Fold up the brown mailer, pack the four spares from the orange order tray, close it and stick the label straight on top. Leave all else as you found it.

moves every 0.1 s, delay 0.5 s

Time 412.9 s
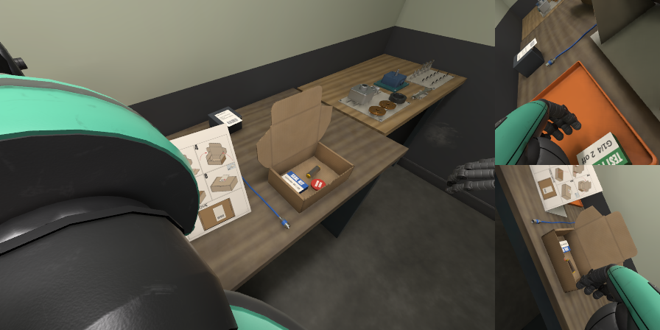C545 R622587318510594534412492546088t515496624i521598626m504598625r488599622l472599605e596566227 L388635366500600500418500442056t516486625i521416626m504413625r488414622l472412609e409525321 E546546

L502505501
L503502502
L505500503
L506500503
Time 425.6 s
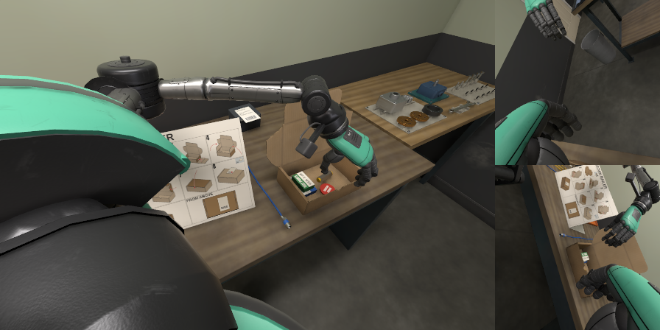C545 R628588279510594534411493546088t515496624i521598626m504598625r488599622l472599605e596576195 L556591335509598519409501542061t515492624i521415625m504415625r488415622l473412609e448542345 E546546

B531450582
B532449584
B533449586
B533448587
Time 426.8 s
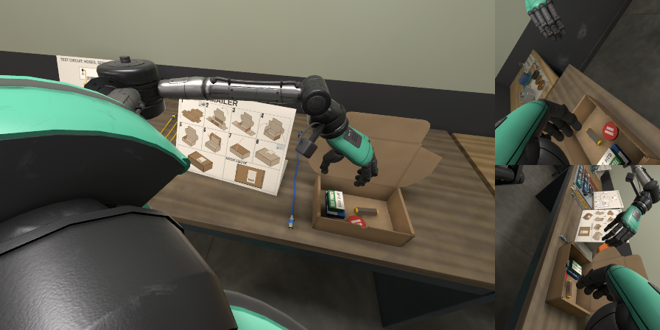C545 R628589279509594534411492546088t515496624i521598626m504598625r488599622l472599605e594576195 L556591335509598519409500542061t515492624i521415625m504415625r488415622l473412609e448542346 E546546

B522462561
B520466556
B518470550
B516473543
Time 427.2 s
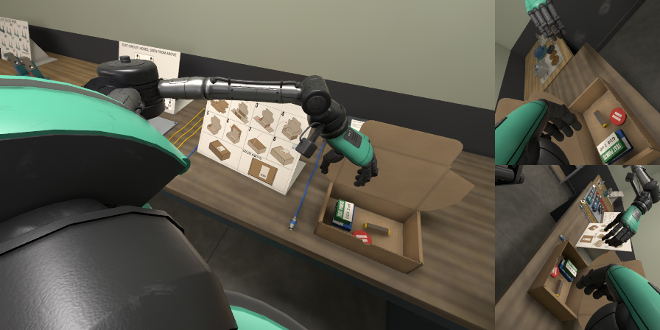C545 R628589279509594534411492546088t515496624i521598626m504598625r488599622l472599605e595576195 L556591335509598519409500542061t515492624i521415625m504415625r488415622l473412609e447542346 E546546

B513477536
B510482529
B507487521
B504492514
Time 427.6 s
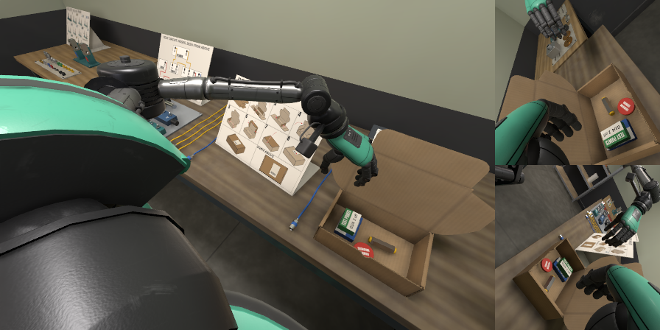C545 R628589279509594534411492546088t515496624i521598626m504598625r488599622l472599605e596576195 L556591335509598519409500542061t515492624i521415625m504415625r488415622l473412609e447542345 E546546

hold
hold
hold
hold
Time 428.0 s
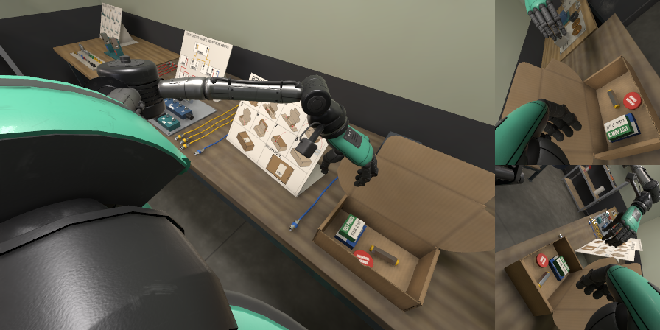C545 R628589279509594534411492546088t515496624i521598626m504598625r488599622l472599605e597576196 L556591335509598519409500542061t515492624i521415625m504415625r488415622l473412609e447542344 E546546

hold
E499500
E484500
E456500
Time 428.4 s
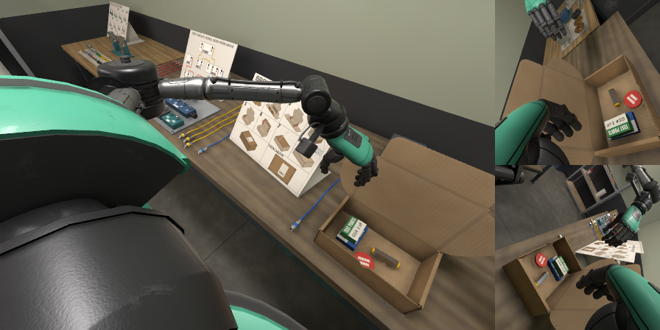C545 R628589279509594534411493546088t515496624i521598626m504598625r488599622l472599605e599576196 L556591335509598519409500542061t515492624i521415625m504415625r488415622l473412609e448542343 E546546

E421500
E391500
E374500
E375500
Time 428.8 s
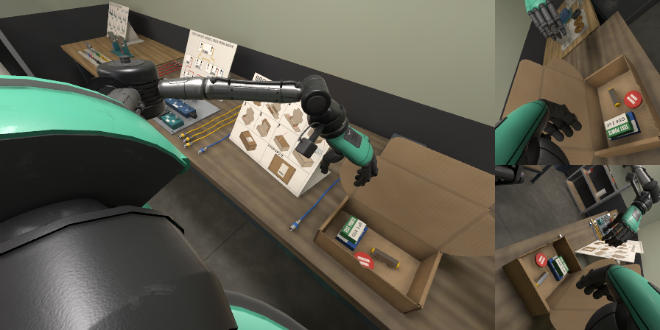C545 R628589279509594534411492545088t515496624i521598626m504598625r488599622l472599605e599576197 L556591335509598519409500542061t515492624i521415625m504415625r488415622l473412609e447542343 E546546

E393500
E426500
hold
hold
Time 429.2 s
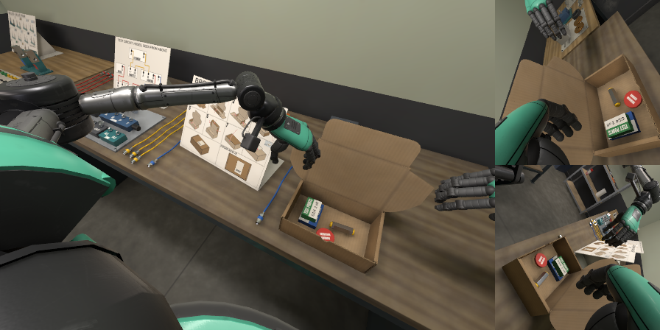C545 R606589318498594535401493514088t515496624i521598626m504598625r488599622l472599605e605576230 L519591348503598521401500511061t515492624i521415625m504415625r488415622l473412609e414542320 E527546

hold
hold
hold
hold
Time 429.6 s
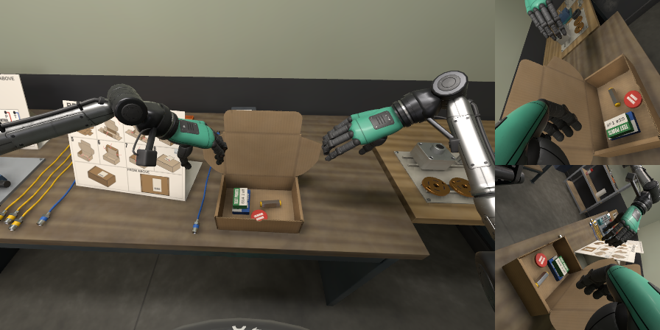C545 R560589354483594531404493472088t515496624i521598626m504598625r488599622l472599605e596576274 L469591345494598520405500468061t515492624i521415625m504415625r488415622l473412609e385542275 E502546

hold
R500503500 L500503500e501508500
R500510500e503509500 L500510500e502524499
R500519500e504517500 L500519500e503539498
R500524500e504522500 L500525500e503544498
R500525500e504523500 L500526500e503542498
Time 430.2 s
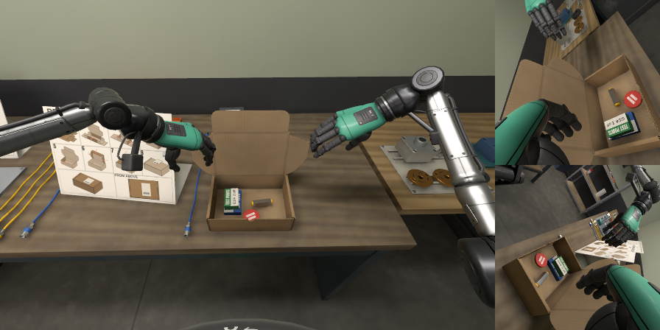C545 R556589356482594530405493468088t515496624i521598626m504598625r488599622l472599605e594576277 L465591343493598520406500465061t515492624i521415625m504415625r488415622l473412609e384542271 E500546

R500523500e504522500 L500523500e503540499
R500517500e504521501 L500517500e503537500
R500508500e503514502 L500508499e504529501
Le503516500
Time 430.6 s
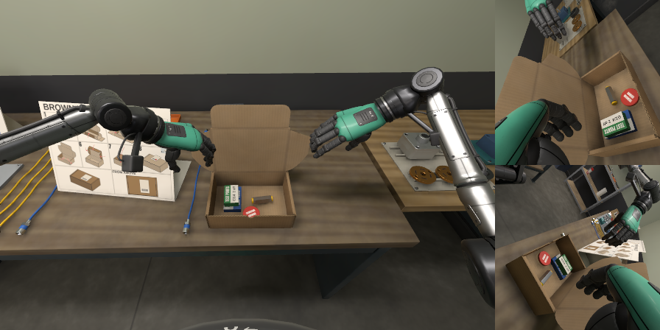C545 R556590355483594530405493468088t515496624i521598626m504598625r488599622l472599605e595575276 L465592343493598519406500465061t515492624i521415625m504415625r488415622l473412609e384545270 E500546

L500498500
R500499499
hold
hold
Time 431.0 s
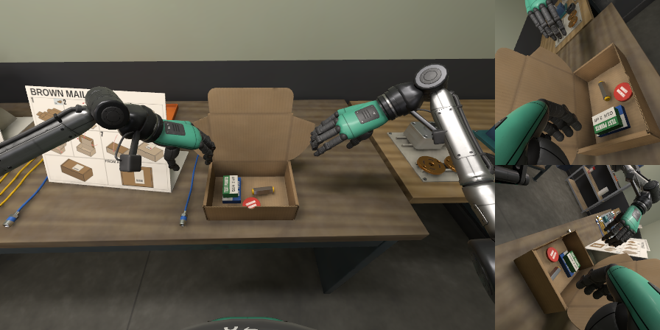C547 R556589353482594530405493468088t515496624i521598626m504598625r488599622l472599605e597574274 L465591341493598520406500465061t515492624i521415625m504415625r488415622l473412609e386552267 E500546

Le503507499
Le508519498
Le513528497
Le517532497
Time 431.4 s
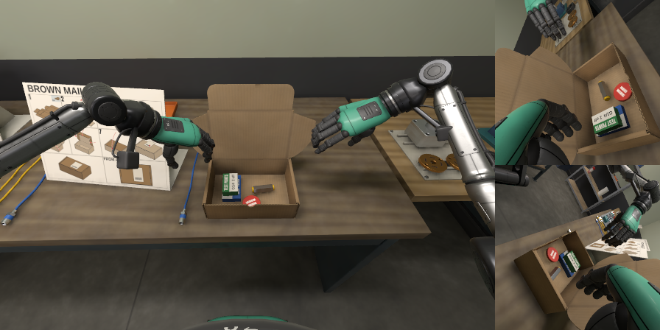C547 R556587353482594530406493468088t515496624i521598626m504598625r488599622l472599605e597575275 L465590341493598520406500465061t515492624i521415625m504415625r488415622l473412609e386556267 E500546

Le520533496
Le524533497
Le527532497
Le531532497
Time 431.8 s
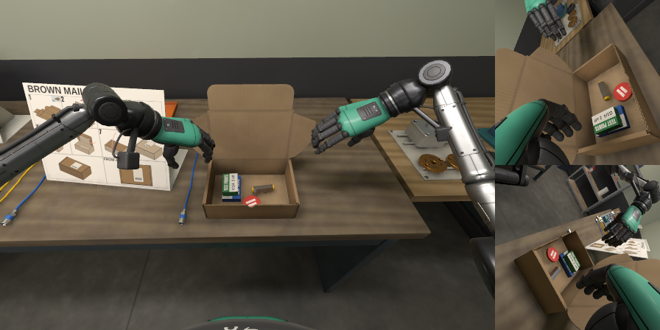C547 R556588353482594530405492468088t515496624i521598626m504598625r488599622l472599605e597575275 L465590341493598520406501465061t515492624i521415625m504415625r488415622l473412609e388559267 E500546

Le534530497
Le529523498
L501500499
hold
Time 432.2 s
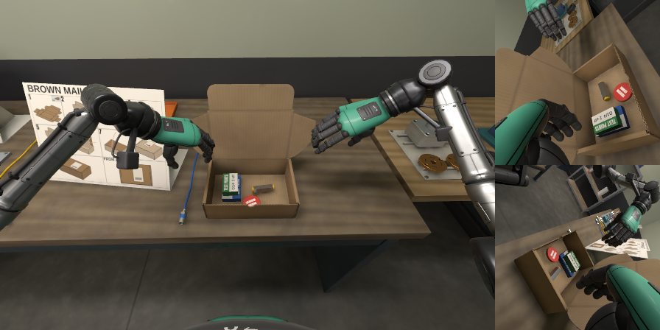C547 R556587353482594530406492468088t515496624i521598626m504598625r488599622l472599605e597575275 L465590341493598520406501465061t515492624i521415625m504415625r488415622l473412609e396573265 E500546

L500500500
hold
Lt500501500i500499500m500499500r500499500l500499500
L500499501502503500500t500507500i500493500m500493500r500493500l500494498
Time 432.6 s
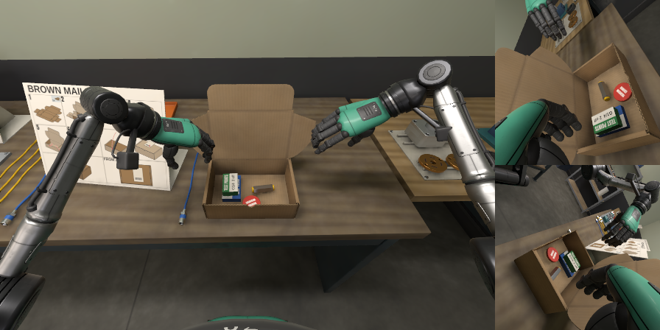C547 R556588353482594530405492468088t515496624i521598626m504598625r488599622l472599605e597575275 L465590341493598520406501465061t515492624i521415625m504415625r488415622l473412609e409585264 E500546

L499498502505507501500t500512500i500488500m500488500r500487500l500490496
L498498503507511502500t500512500i500489500m500488500
L498498503509514502500t500507500l500496498
L498498503510515502500
L498498504511515501500l500501501
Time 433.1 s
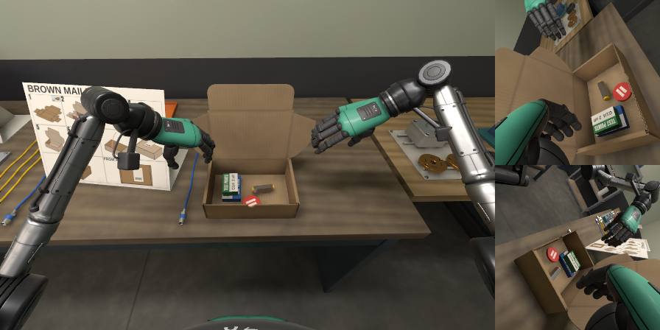C547 R556588353482594530405492468088t515496624i521598626m504598625r488599622l472599605e597575275 L465590341493598520406500465062t515492624i521415625m504415625r488414622l472411609e409586264 E500546

L498497504511515501500
L497497504510515502500
L497498504510515502500l500498499
L497498505511515502500
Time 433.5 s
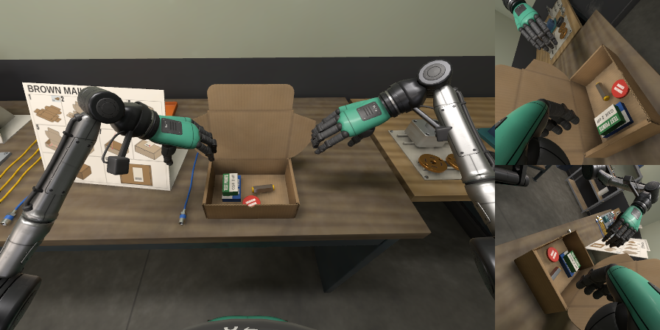C547 R556588353482594530406492468088t515496624i521598626m504598625r488599622l472599605e597575275 L465589343495595532402501482087t515504625i522402625m504402625r488402622l473403606e408585263 E500546

L497498505511515502500
L498498504510516502500
L498498504510516502500e500500501
L497498505510515502500
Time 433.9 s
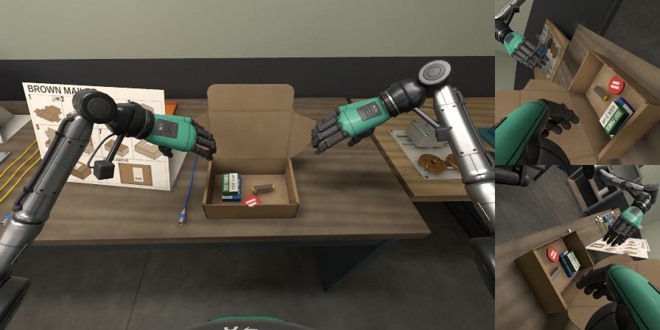C547 R556588353482594530406492468088t515496624i521598626m504598625r488599622l472599605e597575275 L464588345501588547400499504087t515504625i522402625m504402625r488402622l472403606e405584262 E500546

R497498502502498500500 L497498505510515502500
R493496505504494500500 L497497505511515502500
R489494508507491501500 L496497508508515501500
R487493510509489501500 L494496513504515501500
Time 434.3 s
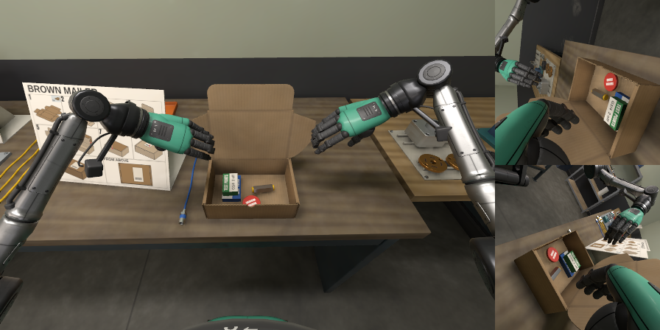C547 R556588353482594530406492468088t515496624i521598626m504598625r488599622l472599605e597575275 L463587347510580559404494526087t515504625i522402625m504402625r488402622l473402606e403582262 E500546

R485492512510487501500 L494494518496512501500
R484492513510486501500 L495493522488506500500
R485492515507487501500 L496492523483502500500
R486493518503489501500 L497493523481500500500
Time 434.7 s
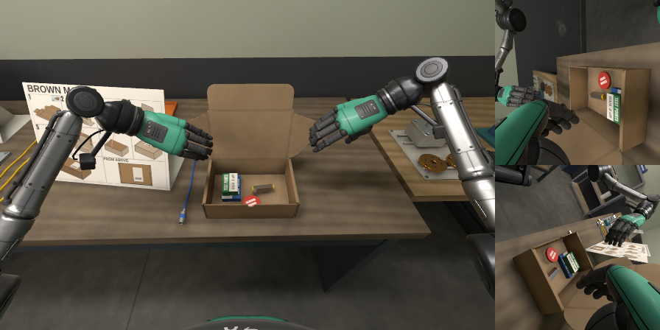C547 R554586355480592533407494463088t515496624i521598626m504598625r488599622l472599605e596574276 L462585350522571567412485545087t515504625i522402625m504402625r488402622l473402606e403582262 E500546

R489495519498493501500 L499494522482500500500
R493497518492497501500 L501497522483500500500
R490498514491499500500 L507498517487499501500
R484499508494500500500 L515499511492499501500
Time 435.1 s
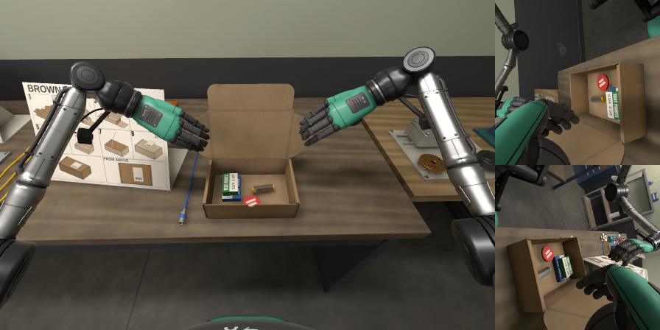C547 R547583360472587541416499445088t515496624i521598626m504598625r488599622l472599605e593572281 L460583357531576557419490558087t515504625i521402625m504402625r488402622l473402606e406577273 E500546

R480499502 L520500505
R479499499499501500500 L522499501499500500500
R485499499 L516499499
R494500500500500500500 L507500500
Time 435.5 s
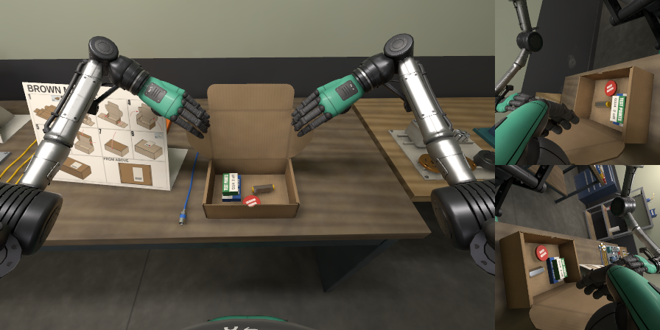C547 R543581367467589533421494438088t515496624i521598626m504598625r488599622l472599605e585565291 L460581366532588535419506559087t515504625i521402625m504402625r488402622l473402606e414566288 E500546

R499500500
L500500500
hold
hold
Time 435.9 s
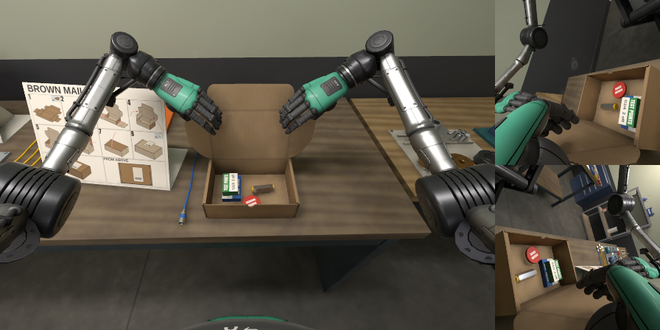C547 R534581368467590529421491439088t515496624i521598626m504598625r488599622l472599605e580563295 L468581368531590530419509558087t515504625i521402625m504402625r488402622l473402606e421563293 E500546

hold
L499500500
hold
hold
R499500500500504499500t500501500m500499500l500502499 L501499500500496501500i500501500m500501500l500501501
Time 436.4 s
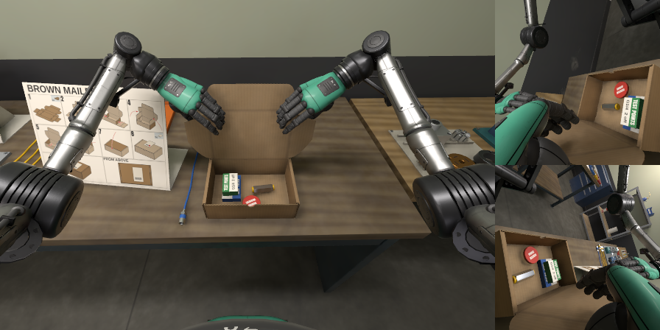C547 R534581368467590529421491439088t515496624i521598626m504598625r488599622l472599605e579563295 L469581368531590530419509558087t515504625i521402625m504402625r488402622l473402606e422563293 E500546

R497500500500507499500t500505500i500496500m500495500r500496500l500499501 L503499500500492501500t500496500i500505500m500505500r500504500l500505502
R497500499500509499500t500505500 L503500499500490501500l500504502
R499499498500510498500t500505500i500496500m500495500r500496500 L502499498501489502500t500496500i500505500m500505500r500504500l500502501
R500499496501511498500t500505500i500496500m500495500r500496500l500495502 L500499496501489502500t500497500i500505500m500505500r500504500l500504502
R500499494501511499500t500505500i500496500m500495500r500496500l500495502 L500499494501490501500t500496500i500505500m500505500r500504500
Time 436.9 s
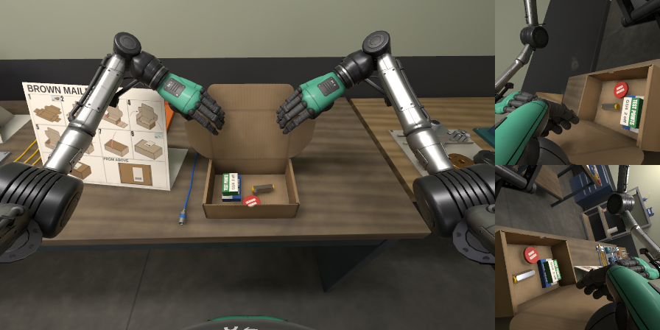C547 R534581368467590529421491439088t515496624i521598626m504598625r488599622l472599605e579563295 L469581368531590530419509558087t515504625i521402625m504402625r488402622l473402606e422563293 E500546

R500499493501510499500t500499500i500496500m500495500r500496500l500495502 L500500493501491501500i500505500m500505500r500504500
R500499494501509499500t501498500i500496500m500495500r500496500l500494501 L500500493501491501500t500497500i500505500m500505500r500505500l500505501
R499500494501509499500i500496500m500495500r500495500 L500500494501491501500t500502500i500505500m500505500l500506501
R499500494501509499500i500496500m500495500r500495500l499495500 L501500495501491501500i500505500m500505500r500505500l499506500
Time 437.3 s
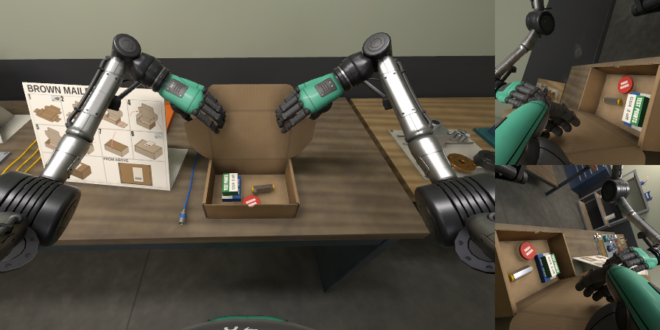C547 R533581368473591533414493449078t515500624i521594626m504593625r488595622l472597606e581566292 L470581368525591534412507547078t515500625i521407625m504407625r488406622l473406608e420566291 E500546

R499500494501509499500i500496500m500495500r500495500l499495500 L502500495500491501500i500505500m500505500r500505500l499506500
R499500494501509499500i500496500m500495500r500495500l499494500 L503499495500490501500i500505500m500505500l499506500
R497500495501510499500i500496500m500495500r500495500l499493500 L503500495501490501500t501501500i500505500m500505500r500505500l499507501
R497500495501510499500i500496500m500495500r500495500l499494500 L503500495501491501500i500505500m500505500r500505500l498507501
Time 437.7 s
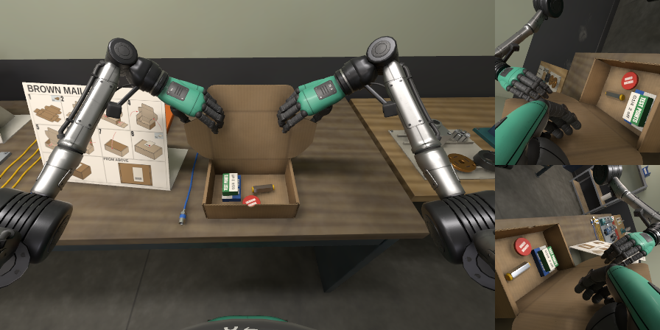C547 R533581366480590538408495462072t513501624i521590626m504587625r488590622l473590609e584571288 L469581365518590539406504534068t515497625i521414625m504413625r488410622l473410609e416570286 E500546

R496500495500509499500i500495500m500495500r500495500l498493501 L503500495500491501500t502501500i500505500m500505500r500505500l498507501
R495500496500509499500m500495500r500495500l498493501 L504500496500491501500i500505500m500505500r499505500l498505500
R495500497500509499500i500495499m500495500r500495500l499493501 L505500497500491501500i500505500m500505500r499505500l498505500
R496500497500509500500i500495499m500495500r500495500l499495500 L505500497500491500500i500505500m500505500r500505500l498505500
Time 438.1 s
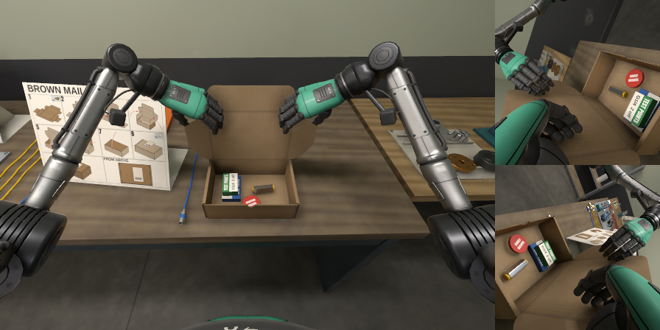C547 R533581364486590542404497474068t512500624i521585626m504581625r488584622l474584609e586574284 L470581363511590541402503521065t513500625i521420625m504419625r488416622l474416609e414573283 E500546

R495500498500509500500i500495500m500495500r500495500l499495500 L505500497500491500500i500505500m500505500r500505500l498505500
R495501498500509499500i501496500m500495500r500495500l498496500 L505500498500491501500i500505500m500505500r500505500l498506500
R495501499500508499500i501497500m500495500r500495500l498495500 L505501499500492501500i500505500m500505500r500505500l498505500
R495501499500506500500i500496500m500495500r500495500l498495500 L505501499500494501500i500506500m500505500r500505500l498506500
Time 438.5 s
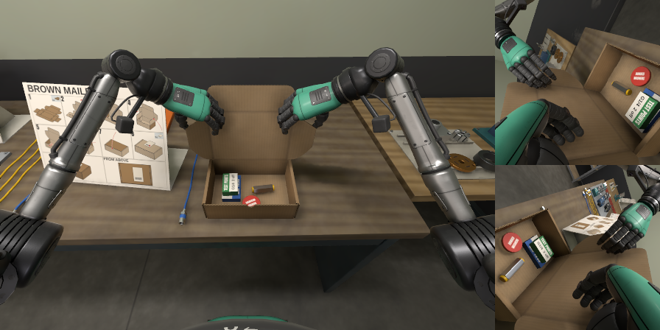C547 R531581362493590544401499487063t512499624i521579626m504575625r488578622l474578609e587576281 L471581362505590543400501509061t512502624i521426625m504425625r488422622l474422609e413575280 E500546

R495501500500505500500i500496500m500495500r500495500l498495500 L505501500500495500500i500506500m500505500r500506500l498505500
R495501500499504500500m500495500r500494500l498495500 L505501500500495500500i500506500m500505500r500505500l499505500
R495501500499503500500i500496500m500495500r500494500l498495500 L505501500i500506500m500506500r500506500l499505500
R495501500500502500500i500496500m500495500r500494500l499495500 L505501501500498500500t503498501i500506500m500506500r500506500l499505500
